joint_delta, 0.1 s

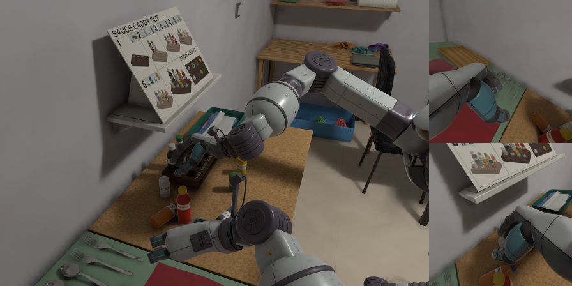R joints 149 21 -106 102 -131 82 -21, 882 73 170, 61 42 -67, 58 -82 1, 41, tips 21 27 153, 29 89 155, 6 89 154. L joints 115 77 -63 126 51 -72 118, 755 346 180, 54 -46 -70, -64 -77 0, 61, tips 21 -17 154, 30 -98 155, 6 -98 154. Torso joints 256. Base. Camera 487 792 768, 30 -79 -53, -94 -35 0

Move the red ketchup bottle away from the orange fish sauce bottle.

R500539500553474488517519t500489500i500511500m500511500 L500500500500500499500500t500500500i500500500m500500500 B500500500
